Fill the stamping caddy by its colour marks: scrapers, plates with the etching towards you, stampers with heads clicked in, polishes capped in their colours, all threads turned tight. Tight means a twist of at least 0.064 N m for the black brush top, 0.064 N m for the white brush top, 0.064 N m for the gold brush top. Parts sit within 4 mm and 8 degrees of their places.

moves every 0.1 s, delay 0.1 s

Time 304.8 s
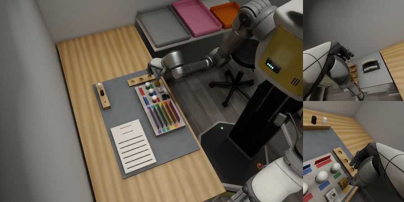C555 R501757472498600502424497565031t515527634i525574636m507574635r489544571e595740493 L554649285500600500582500558104t509510633i525388635m507387635r489387631e646645270

R438499497499460501500
R435499496499460501500
R434499496499462501500
R434498496499465501500
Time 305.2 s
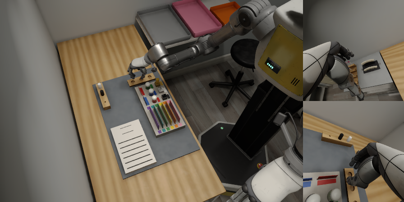C555 R476758471498600501401498514031t515527634i525574636m507574635r489544571e578729508 L554649285500600500582500558104t509510633i525388635m507387635r489387631e646645270

R434497496498468501500
R434497496498472501500
R435497496499476502500
R441497497499480502500
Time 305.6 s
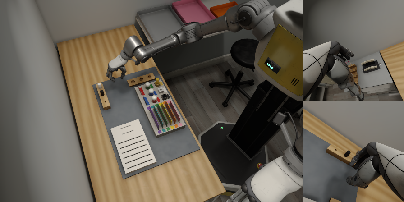C555 R448758469499600499406499467031t515527634i525574636m507574635r489544571e553713513 L554649286500600500582500558104t509510633i525388635m507387635r489387631e646645270

R451496497499485502500
R465496498499490502500
R478500498500494502500
R490508500
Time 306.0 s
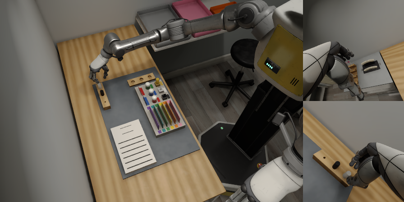C555 R426758468498600498416497446031t515527634i525574636m507574635r489544571e533700502 L554649285500600500582500558104t509510633i525388635m507387635r489387631e646645270

R498515500
R501516500
R502511500
R502505500500500500500
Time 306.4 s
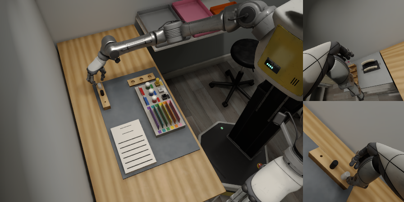C555 R423763468497600498417497444031t515527634i525574636m507574635r489544571e530700496 L554649286500600500582500558104t509510633i525388635m507387635r489387631e646645270

hold
hold
hold
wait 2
R501497499
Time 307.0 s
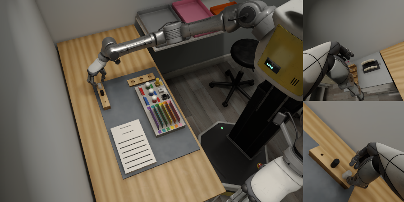C555 R423765468497600498417497444031t515527634i525574636m507574635r489544571e530700496 L554649286500600500582500558104t509510633i525388635m507387635r489387631e646645270

hold
hold
R502499500t500501500i500499500
R503503500t501504500i500496500m500496500
R503507500500500501500t501505500i500495500m500495500
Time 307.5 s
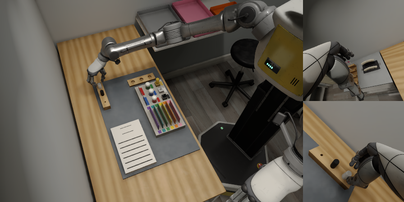C555 R423765468497600498417497444030t515527634i525574636m507574635r489544571e530700496 L554649285500600500582500558104t509510633i525388635m507387635r489387631e646645270

R503509500t501505500i500495500m500495500
R502509500t501504500i500494500m500495500
R502506500t501504500i500494500m500495500
R502503500t501504500i500494500m500495500
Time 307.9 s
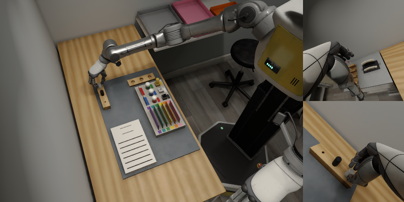C555 R423769468497600498417496444019t516533634i525568636m507568635r489544571e530702494 L554649286500600500582500558104t509510633i525388635m507387635r489387631e646645270

Rt501504500i500494500m500495500
Rt500502499i500498499m500499499
Rt501509497i499496498m500497498r500500498
R501499500t502516495i499494497m500494497r500500497
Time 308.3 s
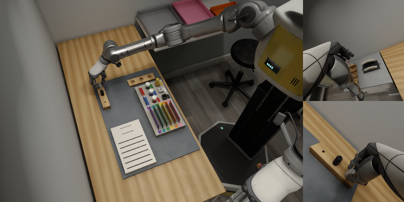C555 R423770468497600498417496444013t516534635i526563636m507564636r489544571e530702494 L554649285500600500582500558104t509510633i525388635m507387635r489387631e646645270

R501494500t502517494i498492497m499493497r500500497
R502488499t501517495i498491497m499492497r500500497
R502478500t501516495r500500497
R503469500500499500500t501516495r500500497
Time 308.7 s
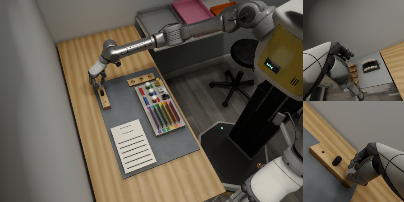C555 R423768468497600498417496444011t516537634i525563635m506564635r489544568e530701495 L554649285500600500582500558104t509510633i525388635m507387635r489387631e646645270

R509464500499494500500t501516495r500500497
R516465499499487500500t501516495r500501497
R525472499500476500500t501516495r500501497
R533480498500468499500t501516495r500501497
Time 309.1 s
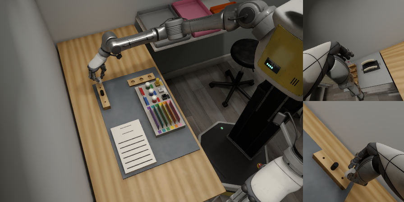C555 R426755468496600497423496437011t516536634i525563635m506564635r489544564e532698503 L554649285500600500582500558104t509510633i525388635m507387635r489387631e646645270

R540490498500462499500t501516495r500501498
R543495497499459499500t501516495
R545499497499457499500t501516495r499502499
R544498497499457499500t501516495
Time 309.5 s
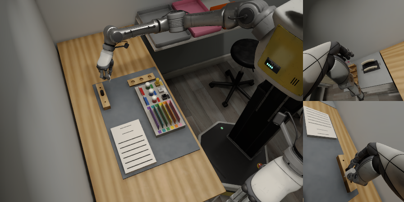C555 R442750467498600497465496407011t516536634i525563635m506564635r489545561e534694510 L554649286500600500582500558104t509510633i525388635m507387635r489387631e646645270

R544498496500457499500t501516495
R544498496500457498500t500516495
R545499497500457498500t500516495
R544499497500458499500t500516495
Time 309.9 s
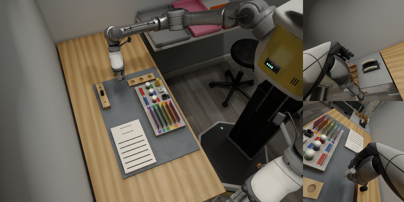C555 R460750465500600497526497404011t516536634i525563635m506564635r488547560e534692511 L554649286500600500582500558104t509510633i525388635m507387635r489387631e646645270

R545499497500458499500t500516495
R544498496500457499500t500516495e493488501
R544499496500457498500t500516495e490477504
R544499497500457498500t500516495e489471505
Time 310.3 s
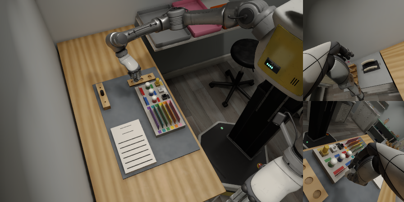C555 R478750463501600498577498437011t516536634i525563635m506564635r488547560e534690513 L554649286500600500582500558104t509510633i525388635m507387635r489387631e646645270

R545499497500458499500t500516495e489471504
R545498497500458499500t500516495e489473501
R545499497500458499500t500516495e491478499
R543499497500460499500t500516495e492485496
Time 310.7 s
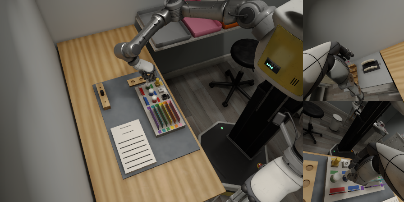C555 R496750462502600500600498493011t516536634i525563635m506564635r488547560e530677517 L554649285500600500582500558104t509510633i525388635m507387635r489387631e646645270

R536499497500466499500t500516495e493490495
R528499498500474499500t500516495e493490494
R518499499500484499500t500516495e494493494
R509499500500492499500t499516495
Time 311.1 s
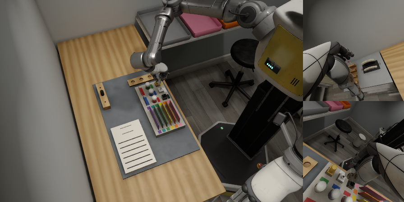C555 R511750461502600501591497542011t516536634i525563635m506564635r488547560e528671516 L554649285500600500582500558104t509510633i525388635m507387635r489387631e646645270

R504503500t499516495
R501506500t499516495
R501509500t499516495
R501509500t499516495
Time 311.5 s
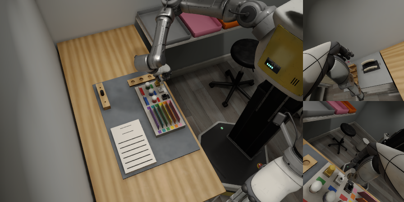C555 R513751461503600502587497549011t516536634i525563635m506564635r488547560e527670516 L554649285500600500582500558104t509510633i525388635m507387635r489387631e646645270

R502505500t499516495
R502501500t499516495
Rt499516495
Rt499516495
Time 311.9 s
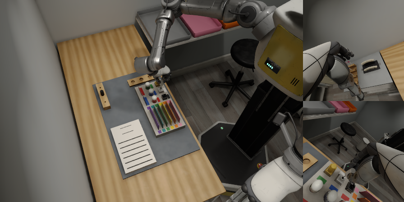C555 R513754461503600501587496548011t516536634i525563635m506564635r488547560e527672515 L554649285500600500582500558104t509510633i525388635m507387635r489387631e646645270

Rt499516495
Rt499516495
R501500500t499516495
Rt499516495
Rt498516495
Rt498516495
Rt498516495
Rt498516495
R501500500t498516495
R500501500t498516495
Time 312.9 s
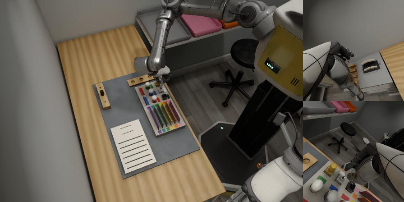C555 R513754461503600501587496548011t516536634i525563635m506564635r488547560e527672515 L554649285500600500582500558104t509510633i525388635m507387635r489387631e646645270

R500502500t498516495
R500502500t498516495m500493497
R501503500t498516495
R502504500t498516495
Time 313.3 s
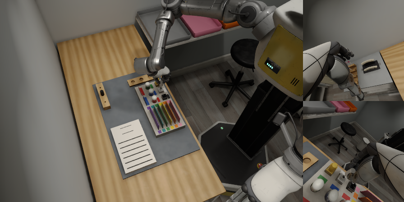C555 R513755461503600501587496548011t516536634i525563635m506564635r488547560e527673515 L554649285500600500582500558104t509510633i525388635m507387635r489387631e646645270

R502504500t498516494
R501503500t498516494
R501502500t498516495
Rt498516495
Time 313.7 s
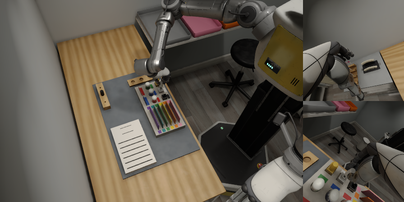C555 R513757461503600501587496548011t516536634i525563635m506564635r488547560e528674514 L554649285500600500582500558104t509510633i525388635m507387635r489387631e646645270

Rt497516495
Rt497516495
Rt497516495
R501500500t497516495
R501503500t497516495
R501507500t497516495
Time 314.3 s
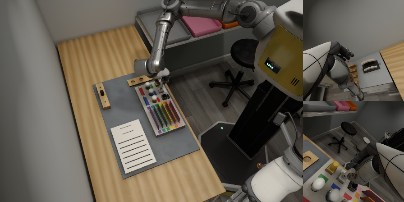C555 R513758461503600501587497548011t516536634i525563635m506564635r488547560e528675514 L554649285500600500582500558104t509510633i525388635m507387635r489387631e646645270

R501511500t497516494
R502511500t497516494
R502509500t497516495
R501506501t497516495
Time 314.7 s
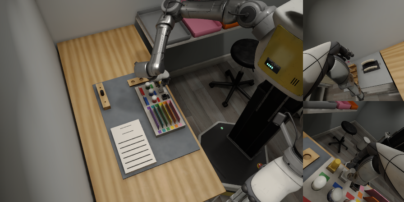C555 R513763461503600501587496548011t516536634i525563635m506564635r488547560e528678513 L554649285500600500582500558104t509510633i525388635m507387635r489387631e646645270

R501503500t497516495
R501501500499507501500t497516495
R501501500499521501500t497516495
R501501501500535500500t497516495
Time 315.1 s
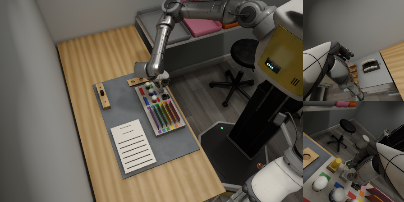C555 R513764461503600501591497542011t516536634i525563635m506564635r488547560e528678513 L554649285500600500582500558104t509510633i525388635m507387635r489387631e646645270

R501501501500547500500t497516495
R501501501499554500500t497516495
R502501502499556500500t497516495m500494498
R502500501499557500500t496516495e521480531
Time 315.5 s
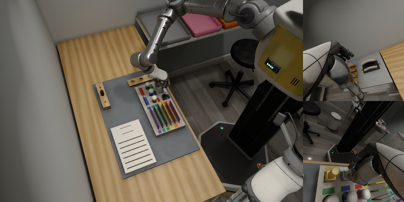C555 R513764461503600499597497474011t516536634i525563635m506564635r488547560e533675522 L554649285500600500582500558104t509510633i525388635m507387635r489387631e646645270

R501501501499557500500t496516495
R501501501499556500500t496516494
R501501502499556500500t496516494e520470524
R501501501499548501500t496516494
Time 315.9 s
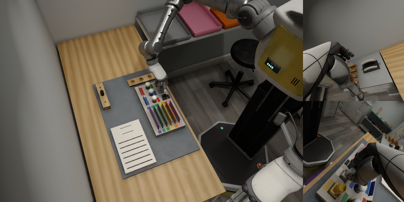C555 R513764461501600498547498412011t516536634i525563635m507564635r488547560e543665534 L554649285500600500582500558104t509510633i525388635m507387635r489387631e646645270

R501500501499532501500t496515495
R501501500499521501500t496516495
R501501501500517501500t496516495e497485499
R501501502500516500500t496516495
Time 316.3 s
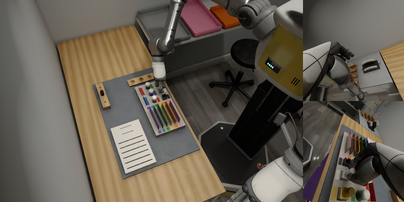C555 R513764461500600497504497400011t516536634i525563635m507564635r488547560e547655539 L554649285500600500582500558104t509510633i525388635m507387635r489387631e646645270

R501501501499516500500t496516495
R503501499499516500500t496516495
R505501498499520500500t496516495
R504501499499527501500t496516494
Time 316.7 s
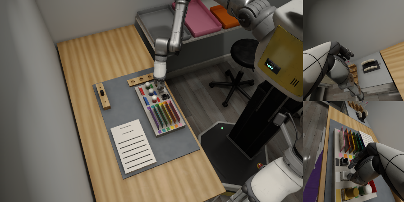C555 R513764460500600497481497402011t516536634i525563635m507564635r488547560e549654541 L554649285500600500582500558104t509510633i525388635m507387635r489387631e646645270

R502501502500532501500t496516494
R501501502500536501500t496516494
R501501500500544501500t496516495
R501501500501551501500t496516495
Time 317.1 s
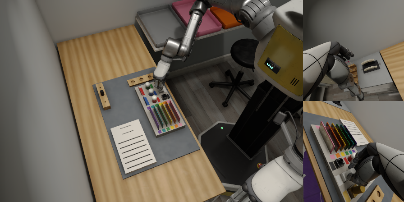C555 R513764460498600497438497422011t516536634i525563635m507564635r488547560e575682549 L554649286500600500582500558104t509510633i525388635m507387635r489387631e646645270

R501501500501555501500t496516495
R501501500501556501500t496516495
R501501500501557500500t496516495e530569422
R501501499501555500500t496516495
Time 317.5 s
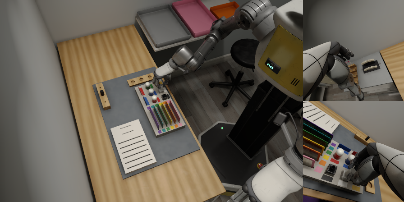C555 R513764461497600499401497490011t516536634i525563635m507564635r488547560e602720529 L554649285500600500582500558104t509510633i525388635m507387635r489387631e645645270

R502501499501547500500t495516495
R502500499501537500500t495516494e496528444
R502500500501521500500t495516495
Rt495516495
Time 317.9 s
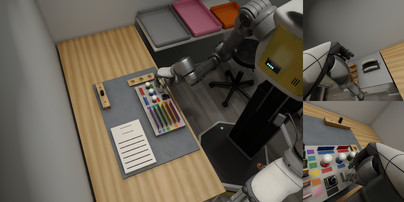C555 R513764460497600501413497549011t516536634i525563635m507564635r488547560e605738501 L554649285500600500582500558104t509510633i525388635m507387635r489387631e646645270

Rt495516495
Rt495516494
Rt495516494
Rt496511496i499494498m500496498
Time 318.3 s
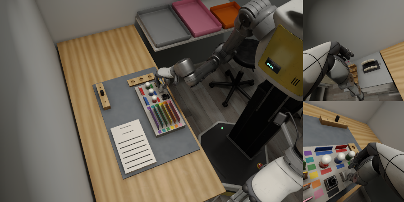C555 R513764460497600502414497551011t516536634i525563635m507564635r488547560e605739498 L555649285500600500582500558104t509510633i525388635m507387635r489387631e646645270

Rt499503499i500498499m500499499
R501499500t500499500i500501500m500501500
hold
Rt500499500i500501500m500501500
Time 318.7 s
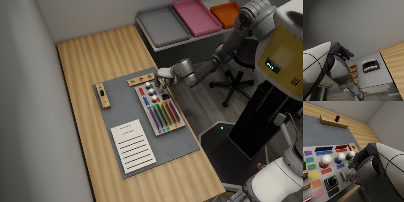C555 R513764460497600502414497551014t516534634i526564635m507565635r488547560e605739498 L554649285500600500582500558104t509510633i525388635m507387635r489387631e646645270

Ri500501500m500501500
R500500501500497500500t499497500i500503500m500504500
R500499501500485500500t499494500i499509500m500507500r500498504
R501499502500470500500t499495500i500507500r500499505
R501499502500457500500t500498500m500503500r500499506e497465565
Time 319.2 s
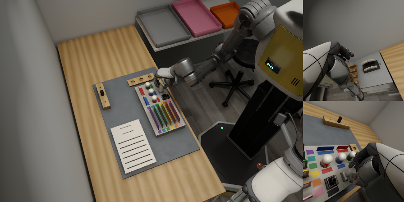C555 R513764460497600502410497543021t515531634i525568635m507569635r488547561e605737501 L554649285500600500582500558104t509510633i525388635m507387635r489387631e646645270

R501499503499449500500r501499506
R501499502499445500500
R501499502499444500500r501498504e462423571
R501499501498445500500
